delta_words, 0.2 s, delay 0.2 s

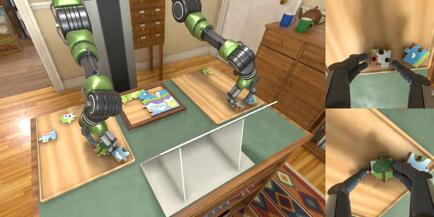R -216 562 408, 1 100 -1, 92 -1 -40, 59, tips 0 -39 146, 12 37 147, -12 37 147. L 362 547 651, -1 100 0, 96 0 28, 53, tips 0 36 145, 12 -35 147, -12 -35 147. Base. Camera 585, 1 68 74, 100 -2 0

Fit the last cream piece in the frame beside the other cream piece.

R up 4 close 19t500508499i500494499m500494499 L right 0 close 1t500500500i500500500m500500500 B500500500
